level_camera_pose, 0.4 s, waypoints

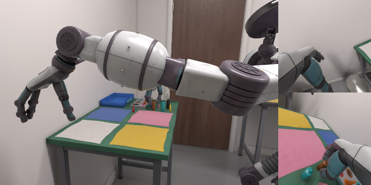R 111 346 1292, 0 100 0, -93 0 -36, 36, tips 21 30 153, 30 86 154, 5 86 154. L -288 197 559, 0 100 0, 100 0 -5, 119, tips 21 13 152, 30 -130 154, 6 -130 154. Base. Camera 413, 0 21 98, 100 0 0
R528586573500600500407500464036t500500500i500500500m500500500 L428549390500600500600500495119t500500500i500500500m500500500 B500500500

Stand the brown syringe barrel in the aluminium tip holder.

R528588573500600499407500464035t500502500i500499500m500499500
